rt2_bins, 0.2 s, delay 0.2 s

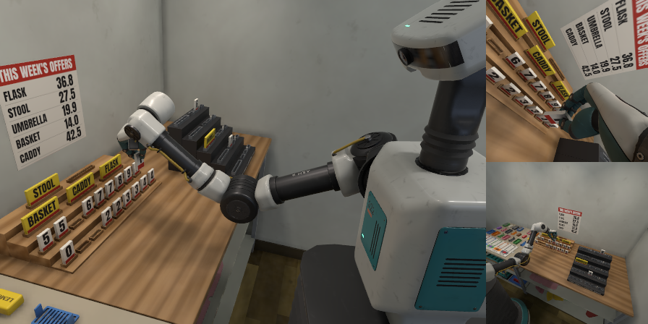R 648 -401 195, -7 -44 -90, 98 -21 3, 3, tips 15 37 124, 24 56 125, 6 56 125, -10 41 56, -22 41 51. Base. Camera 317 429 619, 1 -90 -44, -99 -6 9

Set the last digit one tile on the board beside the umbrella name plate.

0 114 94 134 126 129 127 255 128 128 128 128 128 128 128 128 128 128 128 128 128 128 128 128 128 128
